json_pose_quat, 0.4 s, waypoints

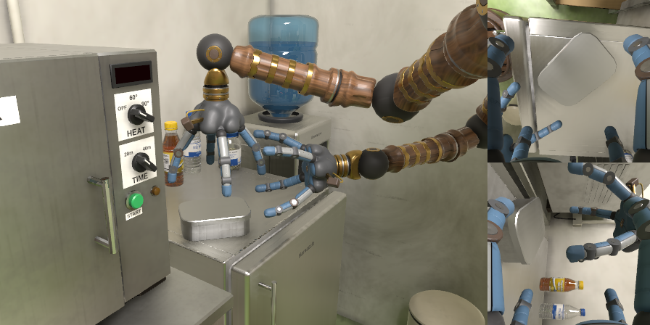R 595 15 996, 74 67 -4, 49 -51 71, 195, tips 0 -109 179, 110 0 179, 0 110 179, -110 1 178. L 668 114 1007, 0 0 -100, 65 76 0, 195, tips 0 110 179, 109 0 179, 0 -110 178, -110 0 179. Camera 62 854 1352, 55 -77 -32, -81 -58 0
{"right": {"position": [0.595, 0.015, 0.996], "rotation": [0.017, 0.522, 0.496, 0.694], "gripper": 0.195, "thumb": [0.000, -0.109, 0.179], "index": [0.110, 0.000, 0.179], "middle": [0.000, 0.110, 0.179], "ring": [-0.110, 0.001, 0.178]}, "left": {"position": [0.668, 0.114, 1.007], "rotation": [0.001, 0.348, 0.938, -0.001], "gripper": 0.195, "thumb": [0.000, 0.110, 0.179], "index": [0.109, 0.000, 0.179], "middle": [0.000, -0.110, 0.178], "ring": [-0.110, 0.000, 0.179]}}

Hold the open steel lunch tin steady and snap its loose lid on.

{"right": {"position": [0.594, 0.014, 0.999], "rotation": [0.017, 0.521, 0.496, 0.695]}, "left": {"position": [0.667, 0.115, 1.010], "rotation": [-0.001, 0.348, 0.938, -0.002], "middle": [0.000, -0.110, 0.179], "ring": [-0.109, 0.000, 0.179]}}
